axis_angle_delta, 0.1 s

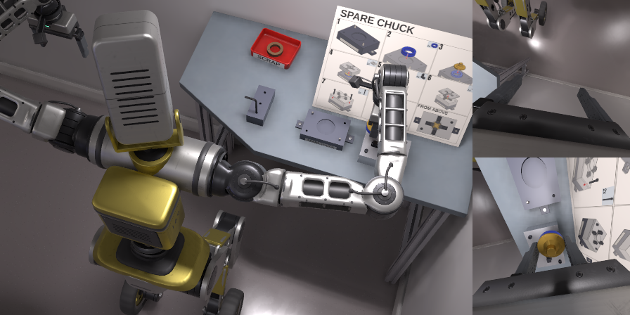R 372 -477 102, 0 -1 -100, 100 -3 0, 49. L 278 352 234, 0 0 -100, 0 100 0, 110. Base. Camera -487 -399 1408, 44 17 -88, 31 -95 -2

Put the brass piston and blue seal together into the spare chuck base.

right position: 0.0 6.1 0.3; rotation: 0.93 0.35 0.05 0.6; gripper: 3.9
left position: 0.0 0.0 0.0; rotation: -0.79 -0.62 -0.05 0.1
base: 0.0 0.0 0.0
